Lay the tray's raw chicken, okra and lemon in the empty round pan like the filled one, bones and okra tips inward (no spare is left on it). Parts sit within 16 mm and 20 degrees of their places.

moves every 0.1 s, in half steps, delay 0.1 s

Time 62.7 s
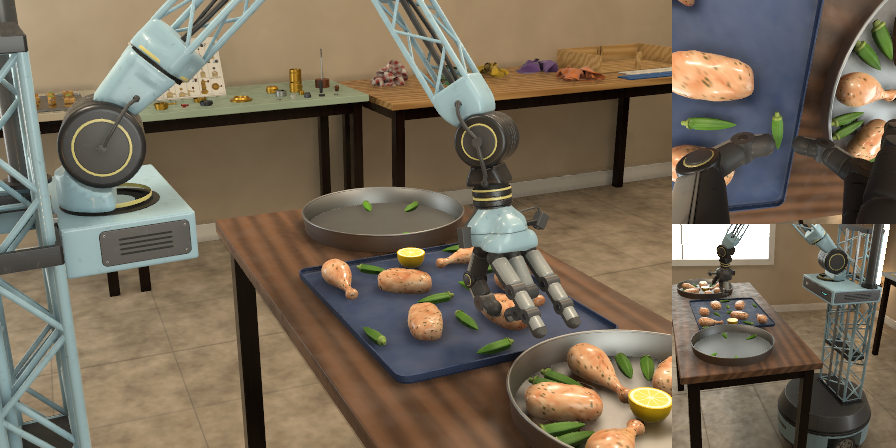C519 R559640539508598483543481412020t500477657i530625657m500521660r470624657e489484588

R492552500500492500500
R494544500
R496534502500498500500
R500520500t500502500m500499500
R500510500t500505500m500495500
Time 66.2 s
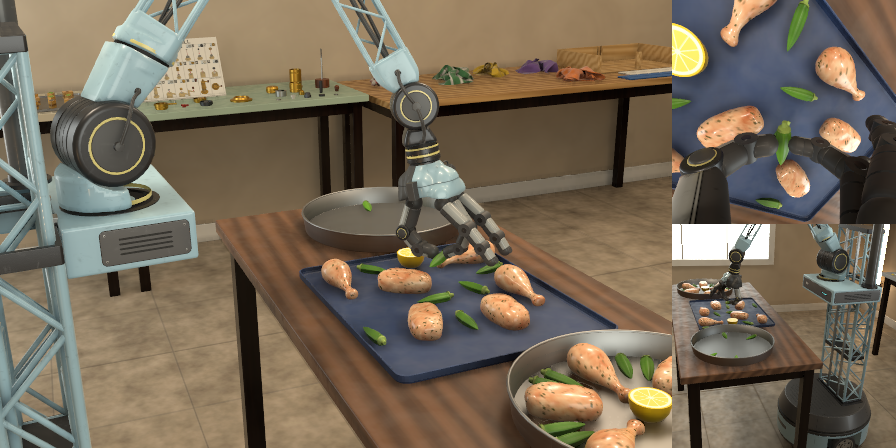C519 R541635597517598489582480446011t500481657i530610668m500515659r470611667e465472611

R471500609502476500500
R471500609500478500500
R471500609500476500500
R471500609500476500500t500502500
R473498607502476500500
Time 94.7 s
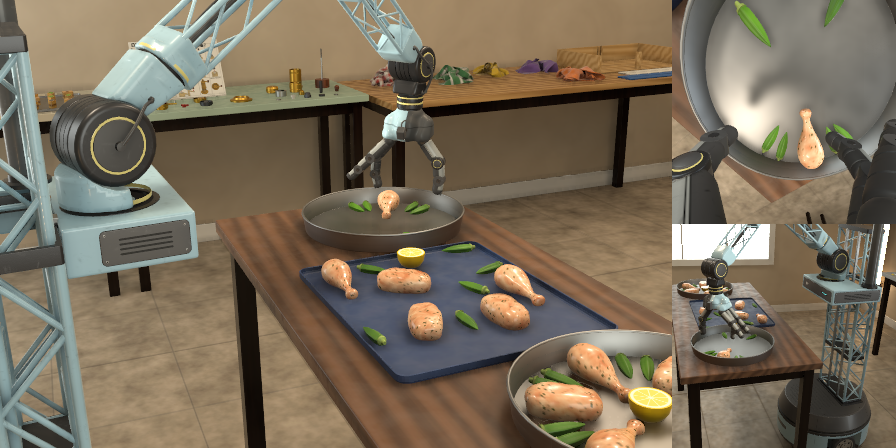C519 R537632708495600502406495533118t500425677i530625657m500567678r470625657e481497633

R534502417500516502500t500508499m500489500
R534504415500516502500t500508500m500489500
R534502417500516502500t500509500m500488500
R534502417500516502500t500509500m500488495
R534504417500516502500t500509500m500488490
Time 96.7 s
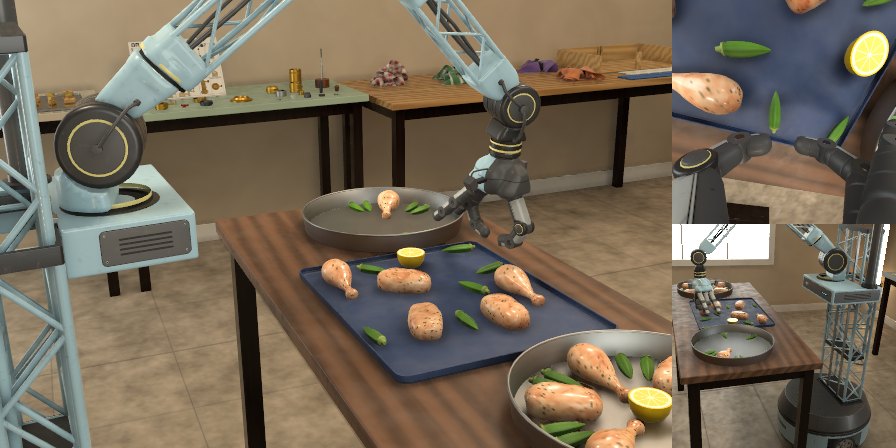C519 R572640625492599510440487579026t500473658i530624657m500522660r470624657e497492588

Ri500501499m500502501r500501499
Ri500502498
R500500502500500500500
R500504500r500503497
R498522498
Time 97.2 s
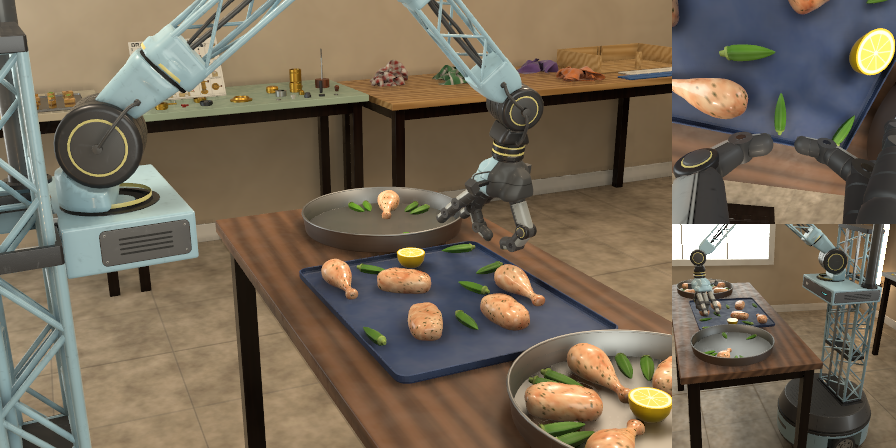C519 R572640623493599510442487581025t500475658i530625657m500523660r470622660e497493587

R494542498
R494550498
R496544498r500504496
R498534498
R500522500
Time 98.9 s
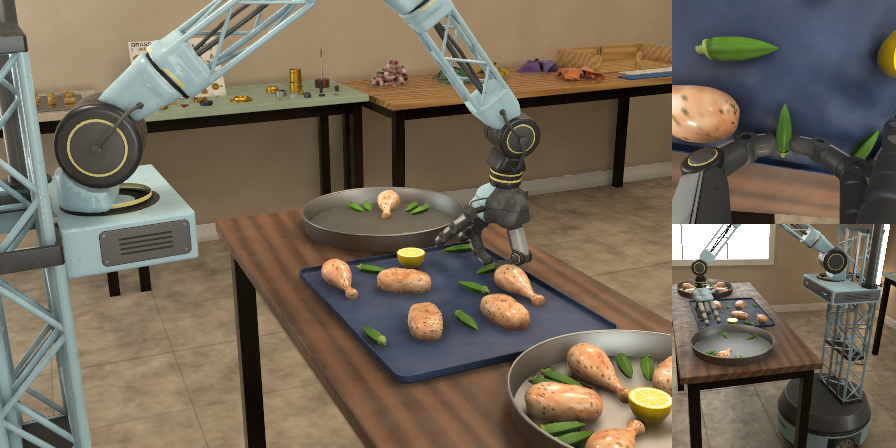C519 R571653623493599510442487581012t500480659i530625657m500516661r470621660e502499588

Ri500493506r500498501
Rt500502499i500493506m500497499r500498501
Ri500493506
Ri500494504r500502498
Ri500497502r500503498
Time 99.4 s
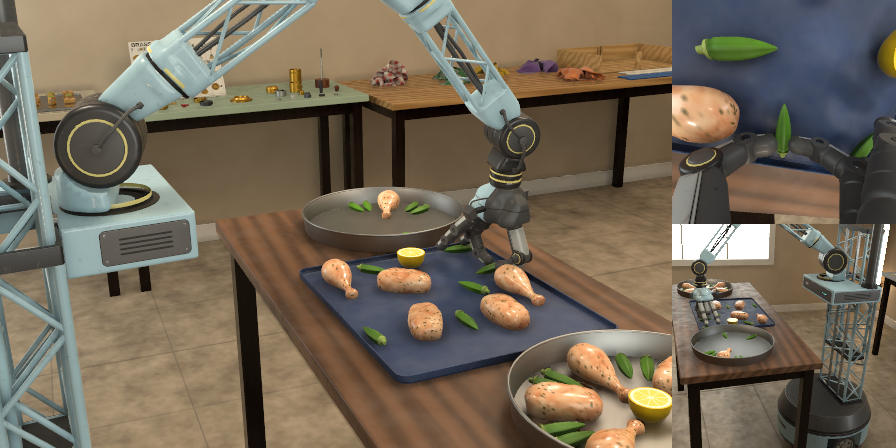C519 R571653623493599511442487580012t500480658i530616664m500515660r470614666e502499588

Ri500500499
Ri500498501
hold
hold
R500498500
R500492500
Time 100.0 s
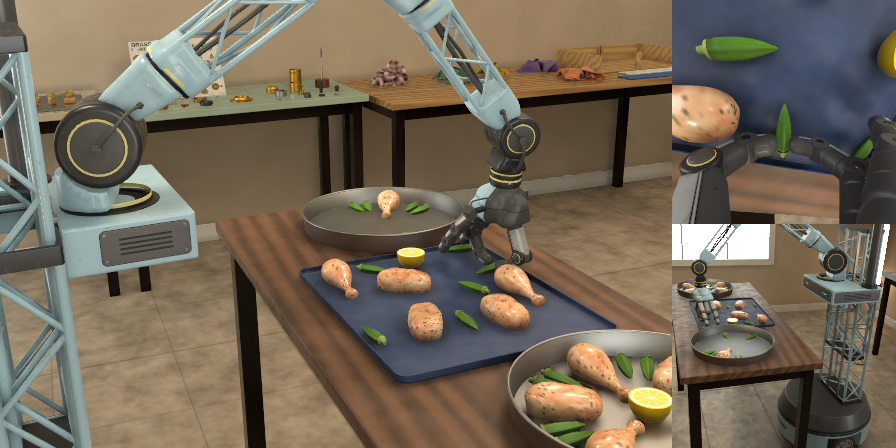C519 R571653623493599510442487581011t500480658i530612667m500515660r470617664e502499588

R500482500
R498470502
R496450512500504500500
R495432526502510502500
R489436556502518502500
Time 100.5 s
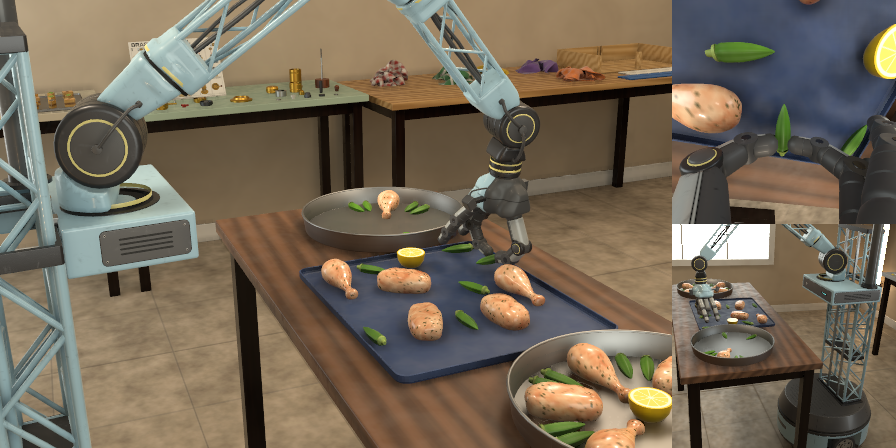C519 R571646624493599511443487581011t500481658i530611667m500515660r470617664e499495588

R486452582502524502500e471476547
R480474602502526502500e477490559
R481490609504524502500e483500558
R481500606504524502500
R481500606504526502500
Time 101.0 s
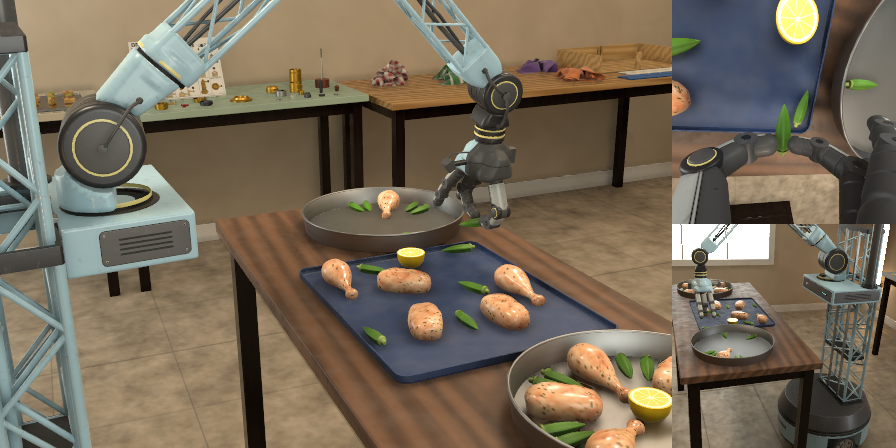C519 R567635646494599514461485591011t500481658i530611667m500515660r470617664e492490599

R479500609504526502500
R479500609504524500500
R481502608504524500500
R481504607504524500500
R478512601506524500500
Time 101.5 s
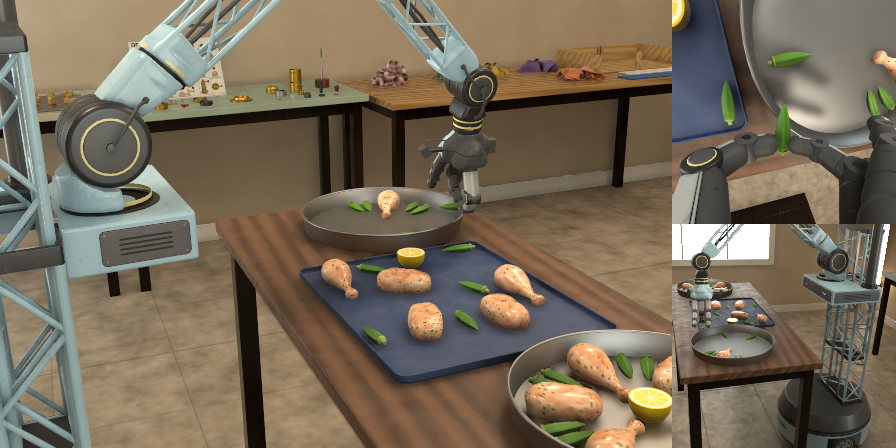C519 R562636672496598518481482596011t500481658i530611667m500515660r470617664e488493615

R480518595506524500500e483520560
R486524570504526500500
R491528546504524498500
R496518520504514498500
hold
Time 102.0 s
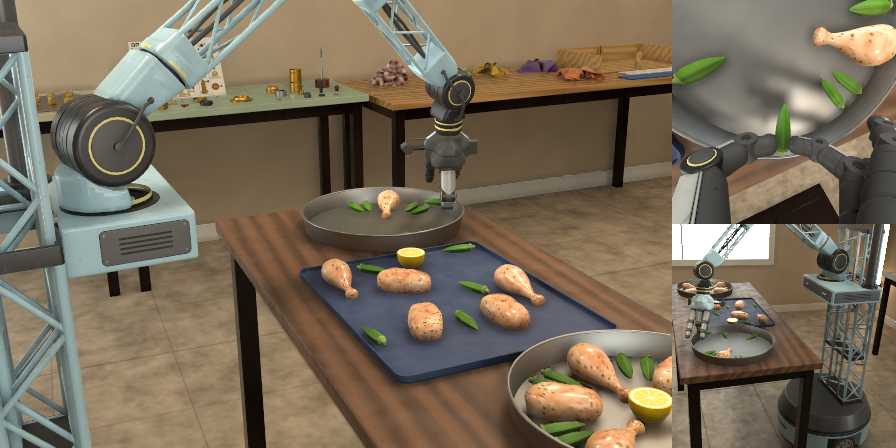C519 R557641696501598522506478597011t500481658i530611667m500515660r470617664e485498629

R500498500
R500500500500500500500
hold
hold
R500518500
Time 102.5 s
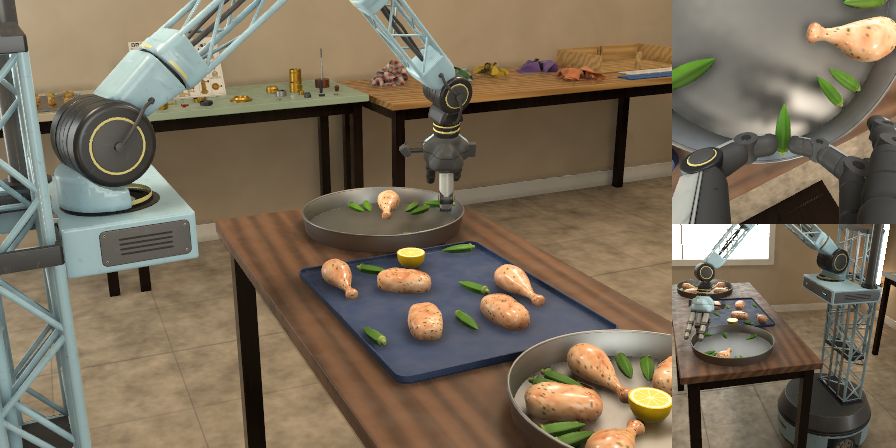C519 R557642697502597523508477597011t500481658i530611667m500515660r470617664e485498630

R500538500
R500546500
R502540500
R502528500t500501500m500499500
R500518498t500499500m500501500
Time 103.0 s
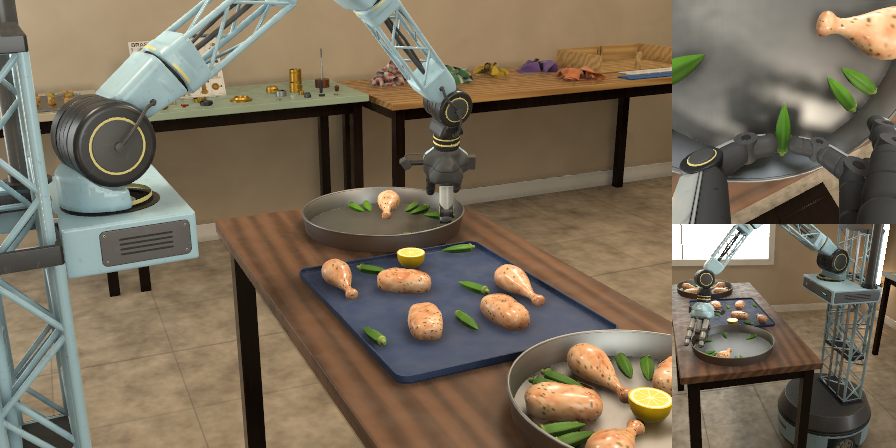C519 R557649697502597523508477597011t500481658i530611667m500515660r470617664e488503631

R500506498
Rt500498500m500501500
R500502500t500497500i500502498m500503500r500501499
Rt500496500i500508495m500506500r500504496
Rt500498500i500510492m500505500r500506495
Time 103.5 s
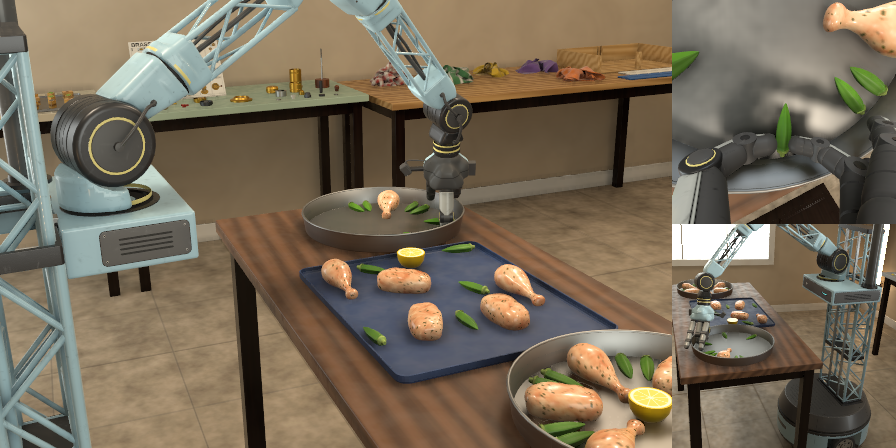C519 R557653697502597523508477597014t500479658i530611667m500516660r470617664e489505631

Rt500498500i500508494r500505496
Ri500503497r500505496
Ri500502498r500504496
hold
Ri500502498r500502498
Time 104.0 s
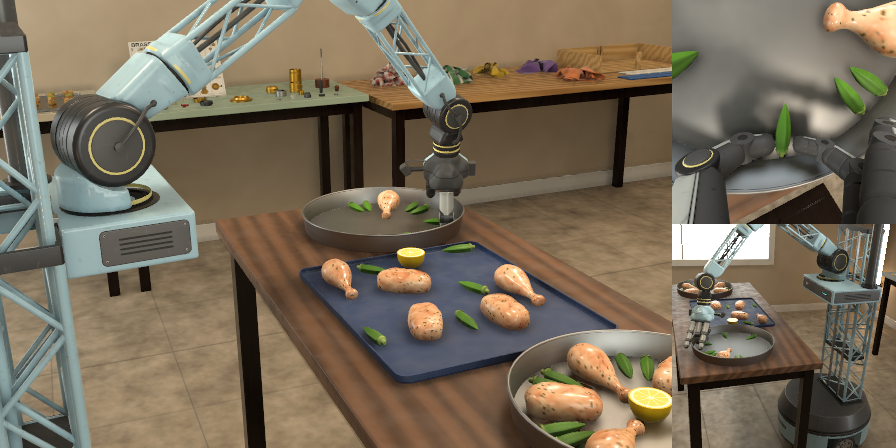C519 R557653697502597523508477597021t500477657i530618663m500521660r470621660e489505631

R500498500i500506495r500504497
R500486500
R500470498i500507494
R500450490
R501438478500498500500i500505496r500501499
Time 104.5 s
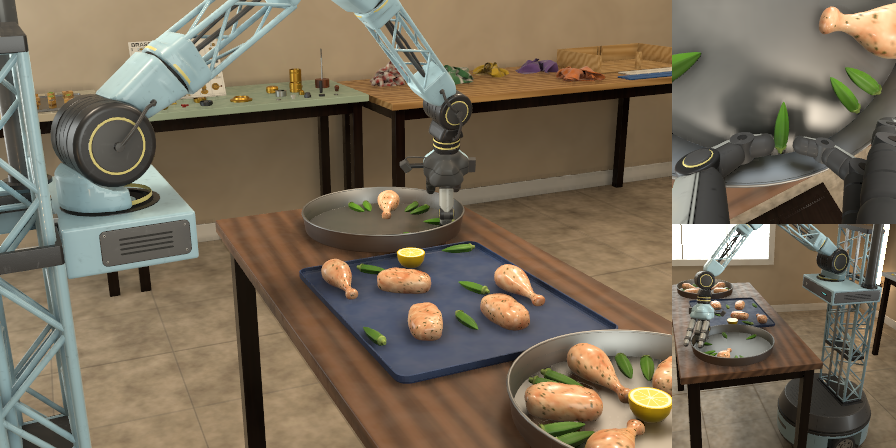C519 R557650697502597523508477597021t500476658i530620661m500521660r470623658e488503631

R505438454498494500500r500501499
R508448428498492500500
R508468408498490502500
R510486400498490502500e507472444
R510500398498492500500e509480448
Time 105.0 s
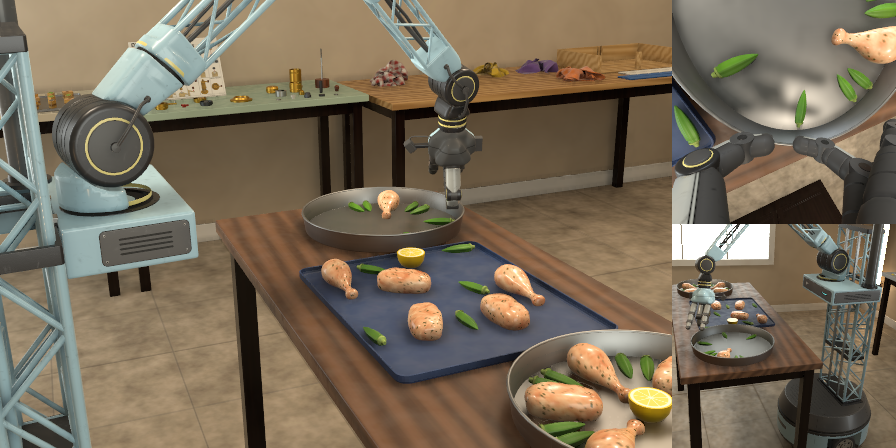C519 R558636685502598522504478597021t500476658i530624657m500521660r470624657e485492619

R510504400498492500500e511484446
R510508402498492502500e515492448
R510512410498492502500
R506520432498492500500
R503524456498492500500
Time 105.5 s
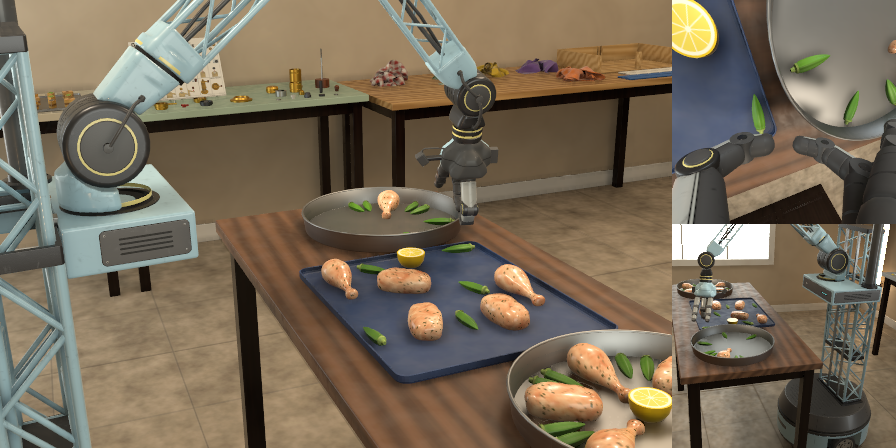C519 R561637656499598521495479598021t500476658i530625657m500521660r470625657e488488605

R501518478498494500500
R502506492
hold
hold
R500522500
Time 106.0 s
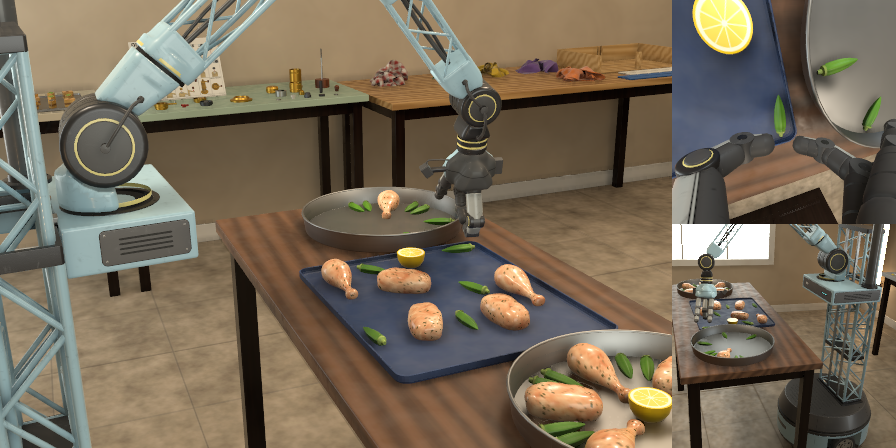C519 R562641650498598520491480598021t500476658i530625657m500521660r470625657e490489602

R500542502
R500552502
R500544500
R498532498
R500520498
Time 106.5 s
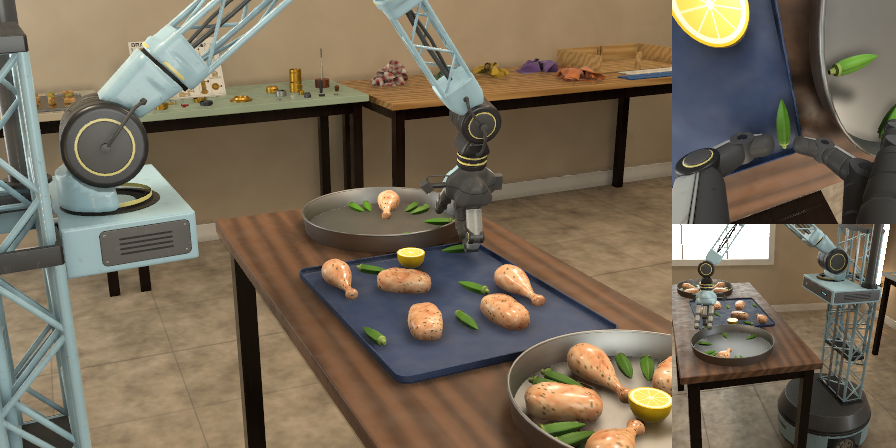C519 R562650650498598520491480598021t500476658i530625657m500521660r470625657e495494603

R500510494498498500500
R500504488
R500502486498500500500
R502500486t500502500m500498500
R500502494t500505500m500499500
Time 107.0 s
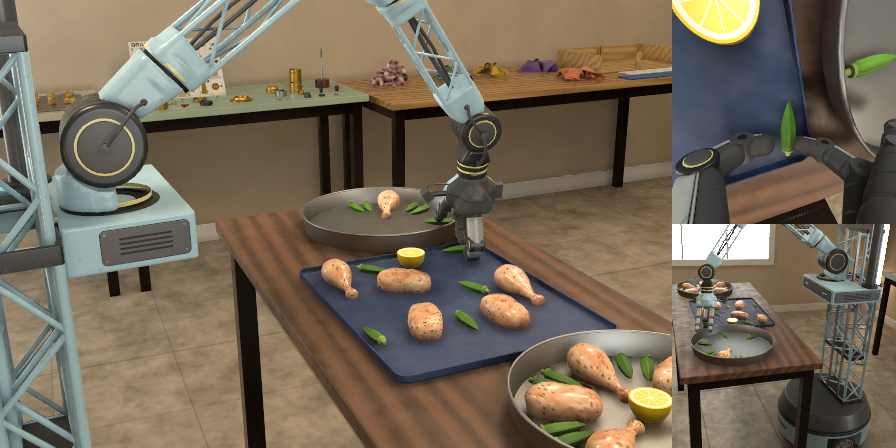C519 R562653649498598519490481598021t500476658i530625657m500521660r470625657e496496602

R500502498
R500502500
Rt500503500
Rt500503500
Rt500503500
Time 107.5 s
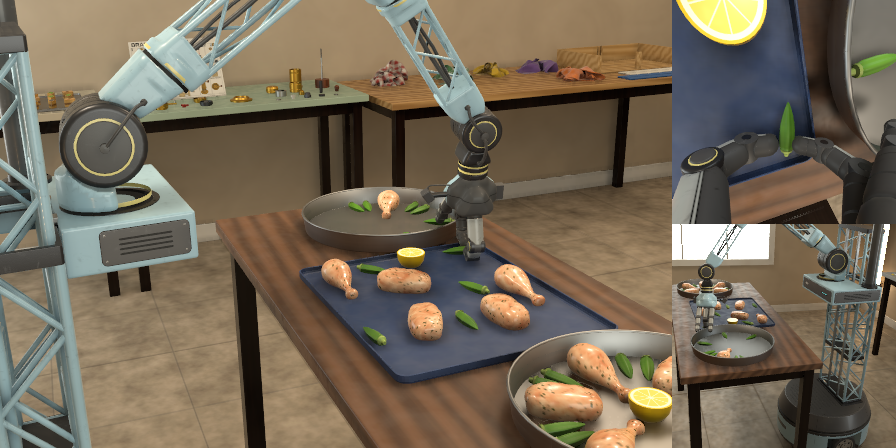C519 R562653647498598518490482598015t500481658i530625657m500520660r470625657e496496602

Rt500503500
Rt500503500
Rt500503500
Rt500499500i500499501m500498499r500499501
Rt500500499i500495504m500495498r500494505
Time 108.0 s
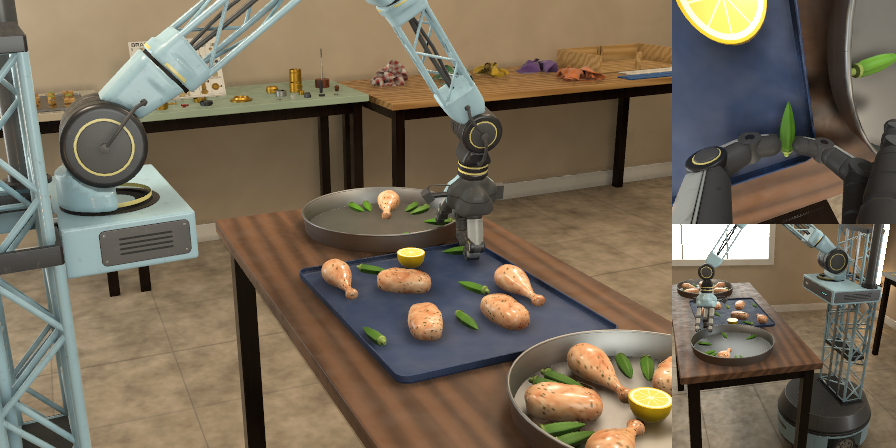C519 R562653647498598518490482598012t500485658i530625657m500520660r470625657e496496602

Ri500493506r500493506
Ri500493506r500493506
R500496500i500492506r500492506
R500492500i500493505r500493505
R500482500t500502499r500494504
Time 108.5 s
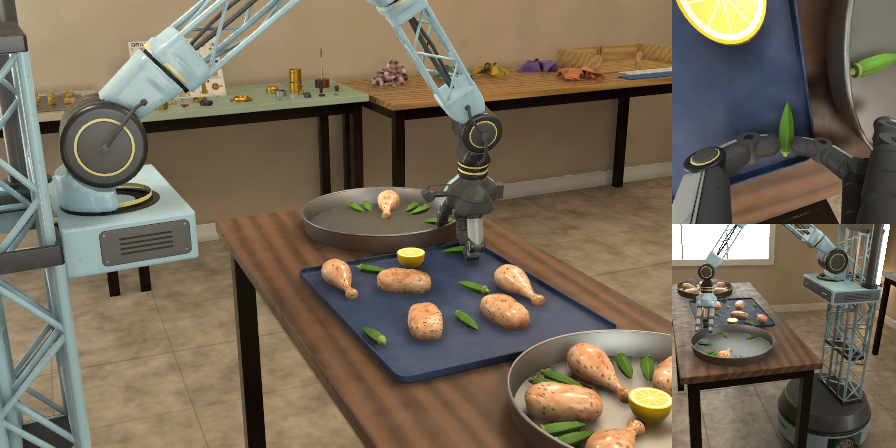C519 R562653647498598518490482598011t500483657i530615665m500518659r470615665e496496602

R498468502i500494504r500494504
R498446512502506500500
R495428528502514500500i500495503r500495503
R489434560502520500500e455466539
R486452590502526500500i500497502r500497502
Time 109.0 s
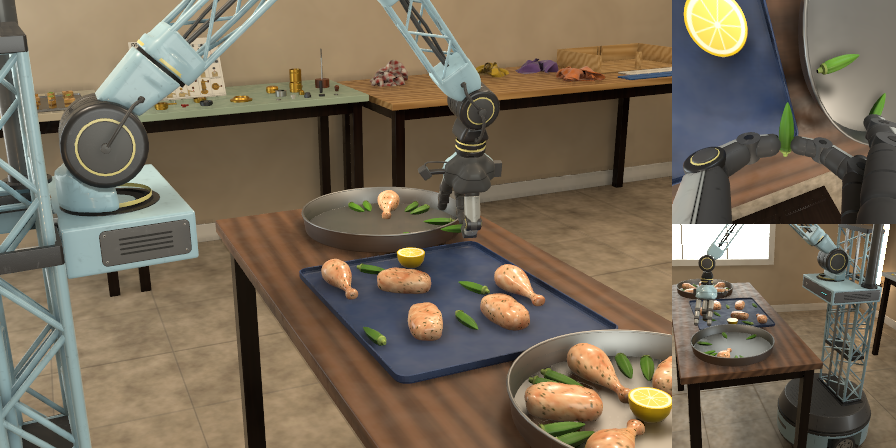C519 R561640652500598520497480598011t500484657i530608670m500518660r470608670e491489602

R485478608502528500500
R483496610502528500500
R482510606502528500500
R484518600502526500500
R488526574502526498500
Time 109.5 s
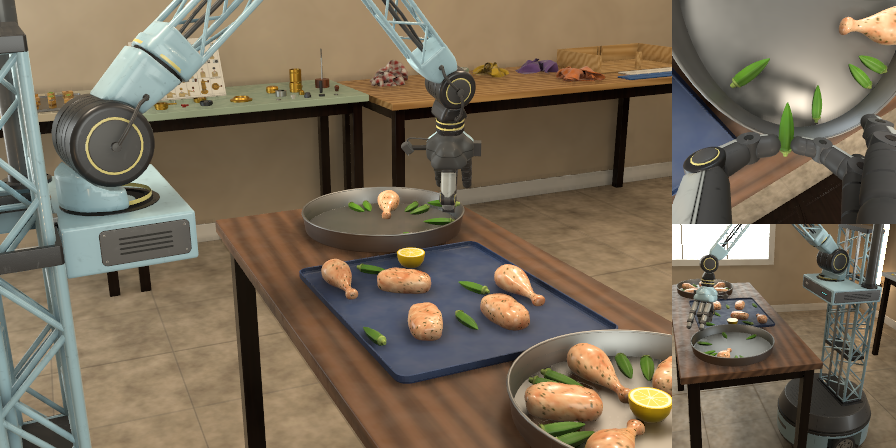C519 R557637680505598521522479595011t500484657i530606671m500518660r470605671e482489620

R491530546504526498500
R496520520502516498500
hold
hold
R498500498502500500500
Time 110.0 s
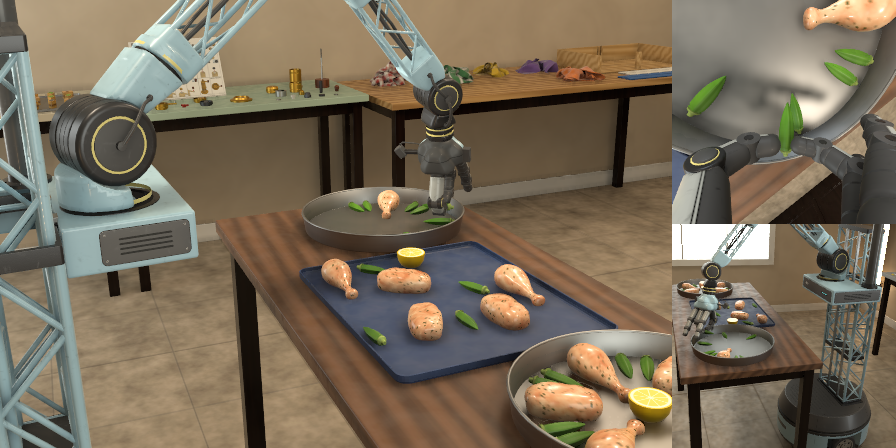C519 R555642689509597521536478591011t500484657i530606671m500518660r470605671e479493630

hold
hold
R500516498500502500500
R500536496
R500546496
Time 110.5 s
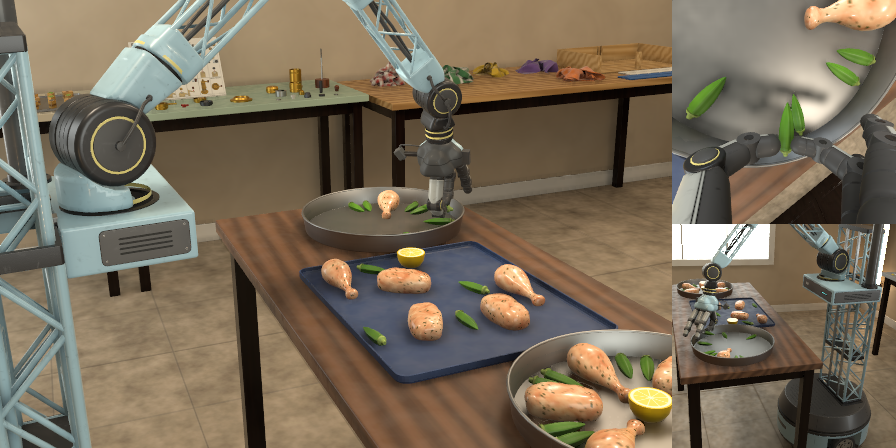C519 R555644688509597521537477590011t500484657i530606671m500518660r470605671e480493630

R500540498500502500500t500501499m500498499
R500528498t500501500m500499500
R500516500t500499500m500501500
R500506498
R500502498t500498500m500501500
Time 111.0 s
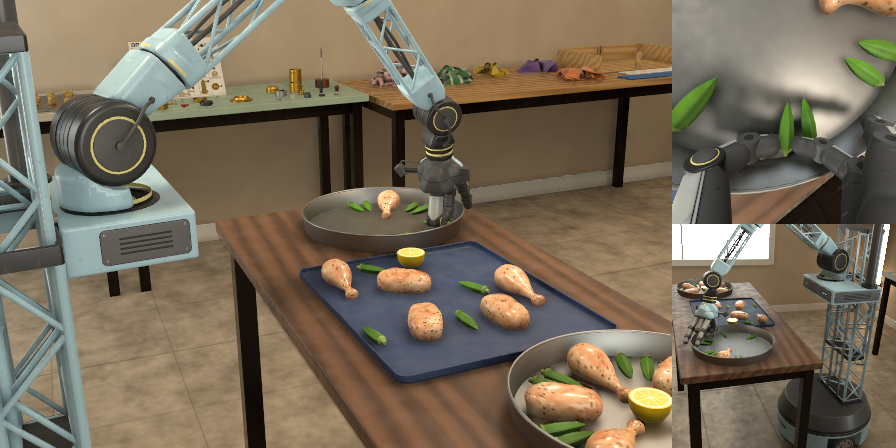C519 R555652688509597521537477590012t500483657i530606671m500519660r470605671e484498631

Rt500496500i500503498m500502500r500503498
R500500500t500492500i500511493m500505500r500511492
Ri500514490m500504500r500514490
Ri500513490r500514490
Rr500510492
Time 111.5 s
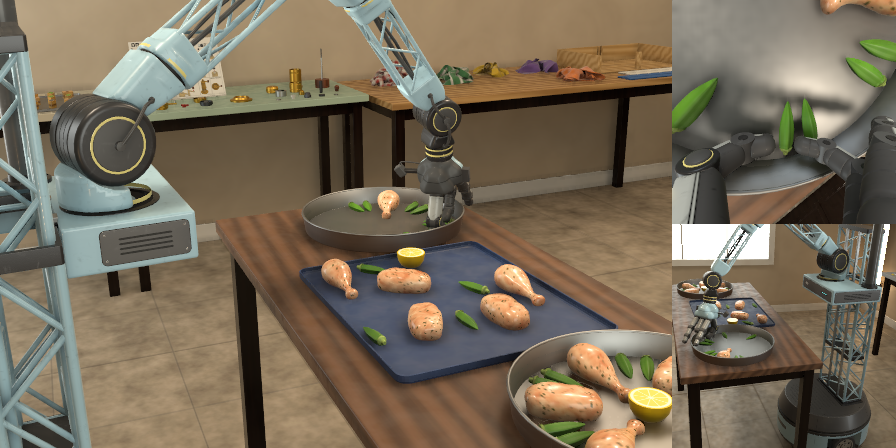C519 R555652688509597521537477590022t500477657i530615665m500523660r470614666e484499631

Ri500503497r500506495
hold
Rr500504496
R500496500i500505496
R500484500t500499501i500506495e488490502
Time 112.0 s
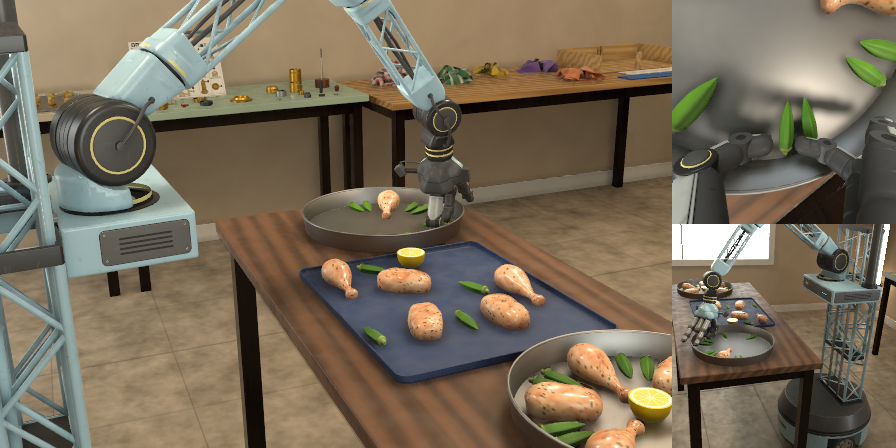C519 R555652688509597521537477590025t500475657i530615665m500523660r470622660e484499631

R500466496r500505496
R500442486500502500500i500505496
R501428468500508500500i500505496r500504497
R500438436498512500500i500505496r500501499
R500458410498512502500i500505495
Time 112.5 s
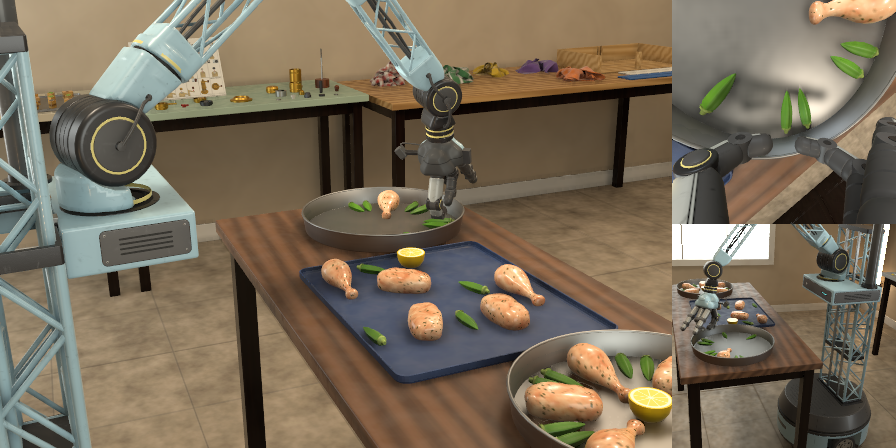C519 R555640683510597521541477588026t500474658i530620661m500523660r470626656e479491628

R503478394498514502500r500499501
R505492386498514502500i500504497r500501499
R501498388498514502500i500503497e501476452
R501500388498514500500i500505496r500501499e499478454
R503500386498514500500i500502498e501480452
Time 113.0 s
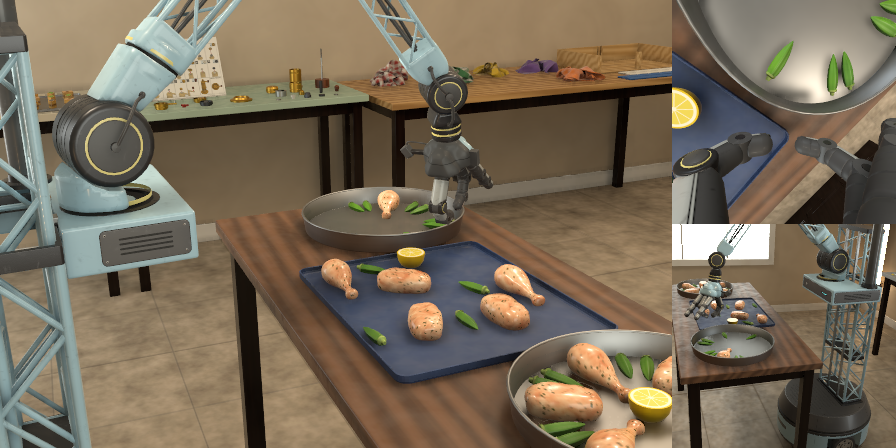C519 R556635654512598518552478583026t500474658i530623658m500523660r470624658e477481614

R503500386498514502500e505484450
R503500388498514502500t500501500e505486450
R503502388498514502500e503488450
R501502388498514502500e505490450
R503502388498514502500e505490452
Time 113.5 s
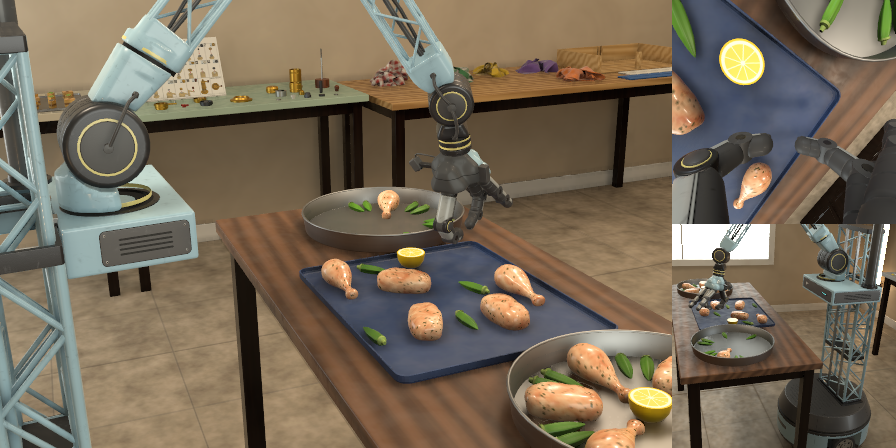C519 R557636627513598516561479576026t500474658i530625657m500523660r470623658e478477600

R501508392498516500500e509496454
R502514400498516500500e513502458
R502520424498514502500e515508470
R503522448498512502500e518512484
R501518476500508500500e510508496
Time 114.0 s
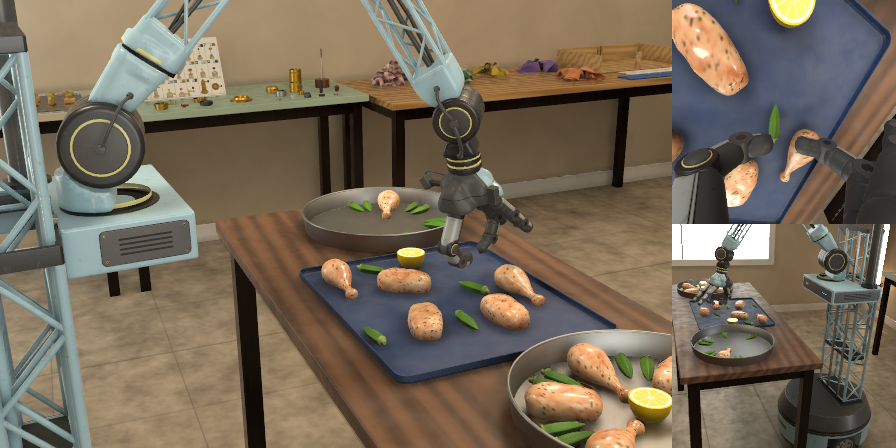C519 R558639599514598513572481567025t500475658i530625657m500523660r470623658e480476588

Re504502502
R498500500
R500498500498500500500
hold
hold
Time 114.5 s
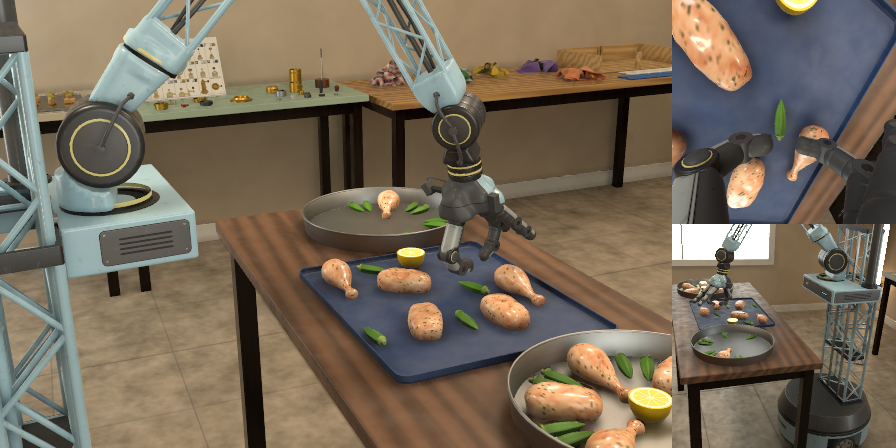C519 R558641597514598512574481565025t500475658i530625657m500523660r470623658e482477587

R498522500500494500500t500501500m500499500
R498542500502488500500t500501499i500499501m500498499r500501499
R500552500502488500500t500502499i500494505m500496499r500498502
R500544500500490498500t500499500i500501500m500500501r500502498
R498532500t500501500i500499501m500498500r500501499
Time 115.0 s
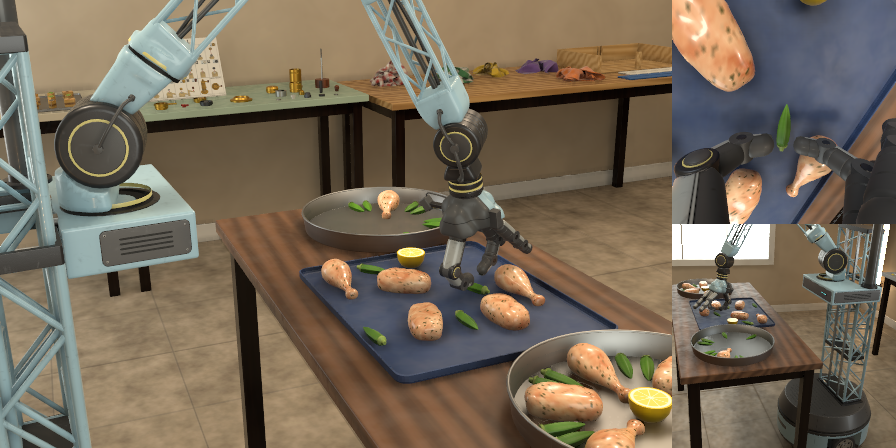C519 R558649597513598514569481570022t500476657i530622659m500521659r470622659e487481584

R498520500i500503497m500500501r500503497
R498510496500500502500i500501499m500498499r500502498
R496504496t500501500i500502499m500500501r500504497
R496502496r500504496
R496500494t500501500m500499500r500503497
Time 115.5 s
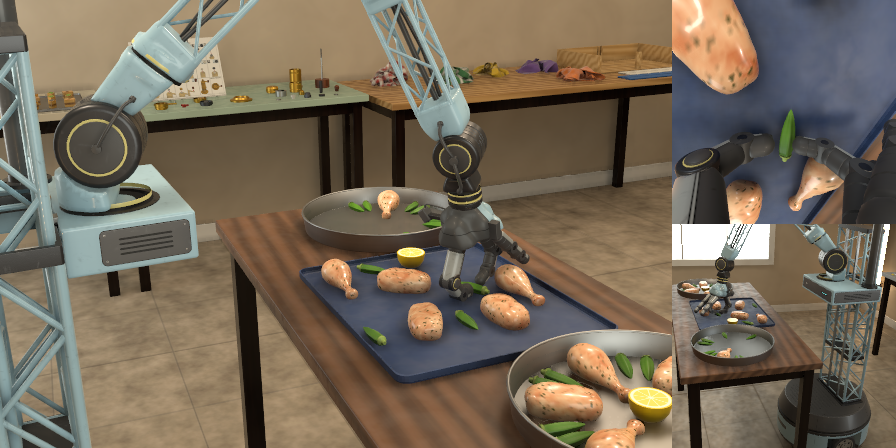C519 R557653597513598514568481571021t500476658i530624657m500520660r470622659e490484583

R496502496t500504501m500495500r500501499
Rt500505500
Rm500495500
Rt500504500m500501500
Rt500498500m500499500
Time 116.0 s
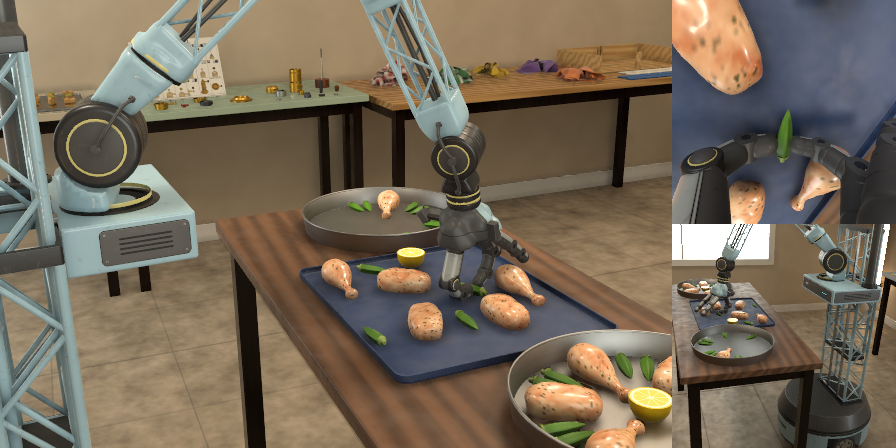C519 R557653596513598514568481571012t500481658i530623658m500517660r470625657e490484582

Rt500500499i500499500m500496498r500498502
Ri500496503m500495498r500493506
Rt500501499i500494505
Rt500502499i500496503r500492506
Ri500499501r500492506
Rr500492506
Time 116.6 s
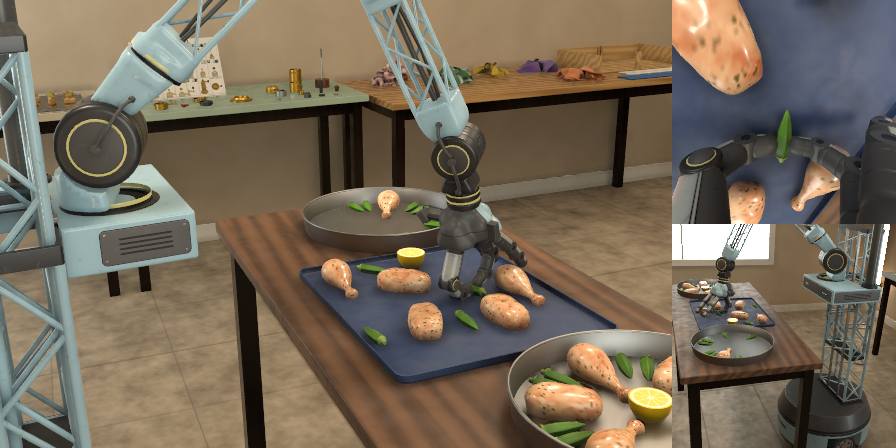C519 R557653596513598514568481571012t500480657i530613666m500515659r470617663e490484582

Ri500501499r500492505
hold
R500496500r500496502
R500492500i500498501r500497502
R500482500i500496502
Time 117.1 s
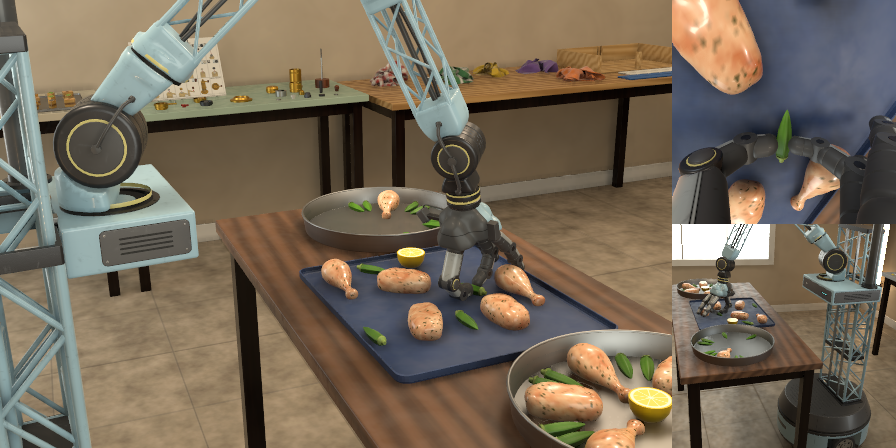C519 R557653596513598514568481571012t500480657i530613666m500515660r470607669e490484582

R500472502
R496450510500504500500i500495503
R491432524500508500500i500495503
R479434553500514498500
R470450579500518498500
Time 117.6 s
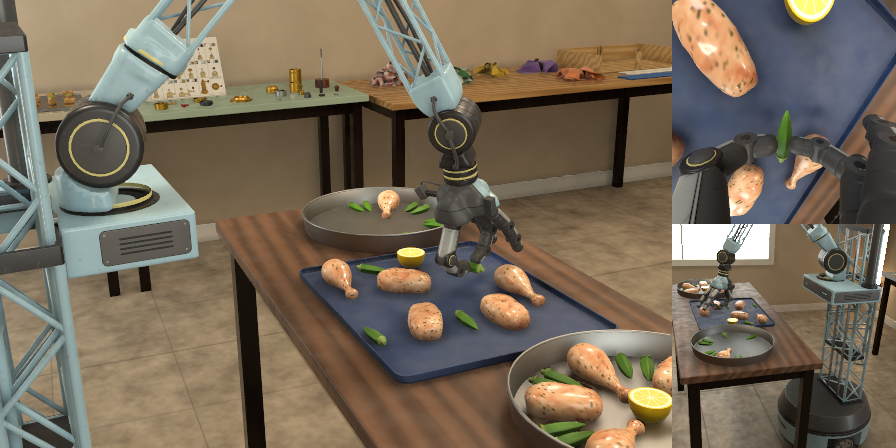C519 R556642598514598514570481569012t500480657i530608670m500515660r470605671e483478586

R464474595500520500500
R462490601500520500500
R462498603500518500500
R460500603500518500500e465496561
R458500603502520498500e469498549
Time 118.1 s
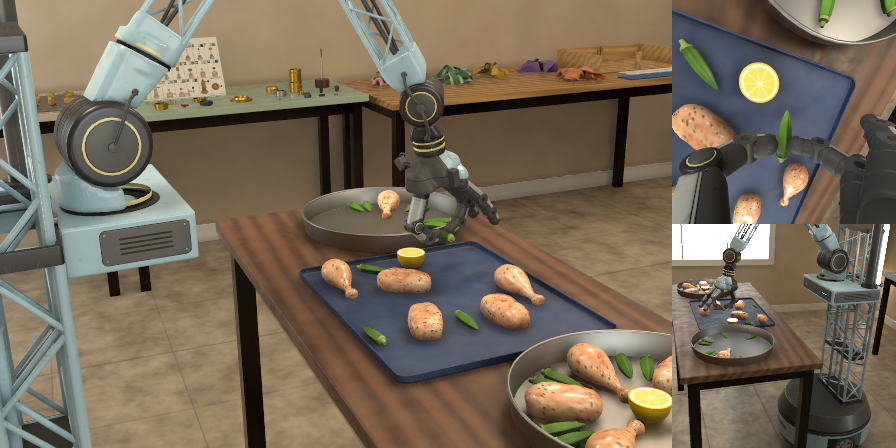C519 R545635625517598511582480554012t500480657i530605671m500515660r470605671e470472604

R460500601502520498500e471498549
R460502603502518498500e471502553
R460506603500518500500e471508557
R462512597500520500500e475514559
R466518589502520498500e479518559
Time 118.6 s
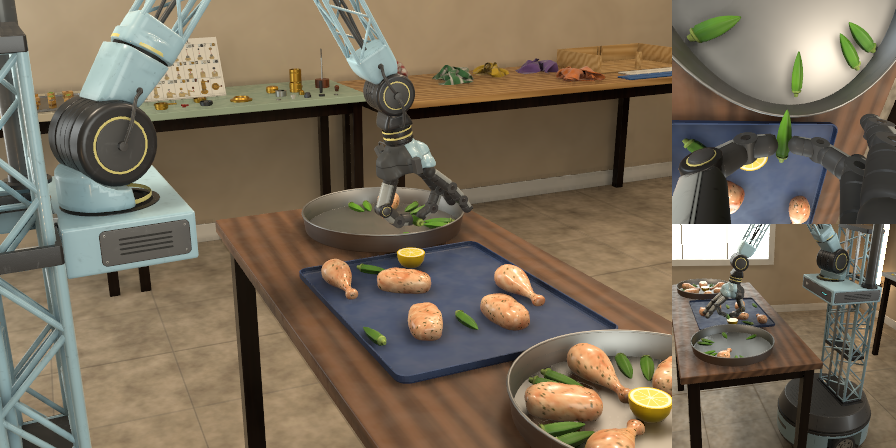C519 R535636652520598508590479539012t500480657i530605671m500515660r470605671e462473619

R474526569502520498500e485522556
R483528544502518498500
R492518520
R496506504500504500500
hold
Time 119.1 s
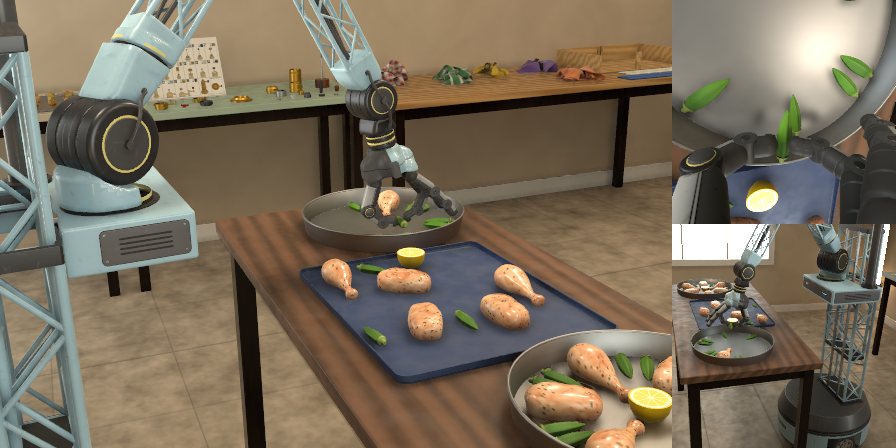C519 R529642665522597506594477525012t500480657i530605671m500515660r470605671e458478632

hold
R502518504500504500500
R502536506500506500500
R500546506500506500500
R500540504500506500500m500497499
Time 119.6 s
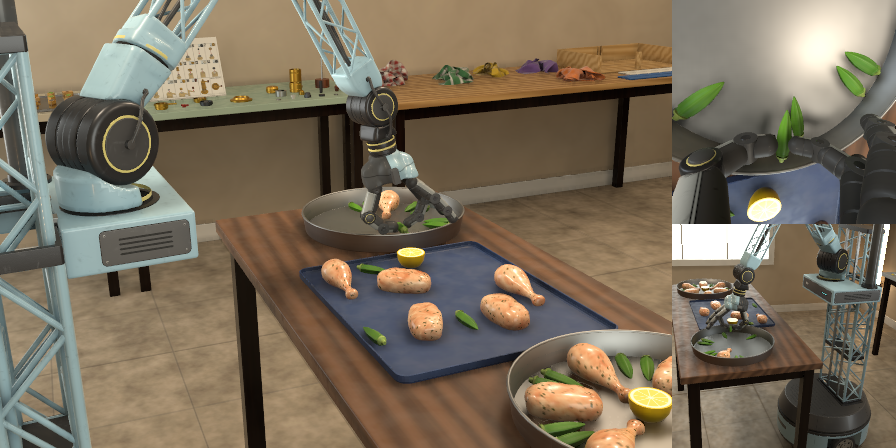C519 R530647666522597505595477522012t500480657i530605671m500515660r470605671e459480635

R500528502t500501500m500499500
R502518502t500499500m500501500
hold
Rt500498500m500501500
Rt500498500m500502500
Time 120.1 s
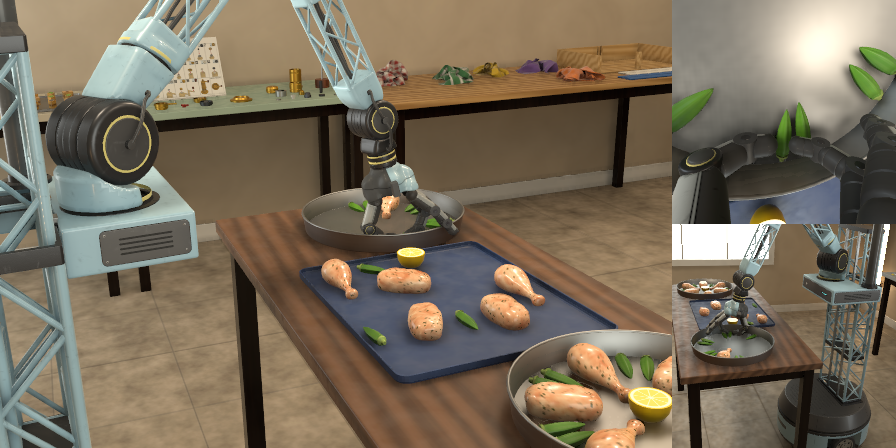C519 R530653666522597504595477520013t500480657i530605671m500516660r470605671e462485639

Rt500497500i500509494m500505500r500509494
Ri500514491r500514490
Ri500514490r500515489
Ri500511492r500511492
hold
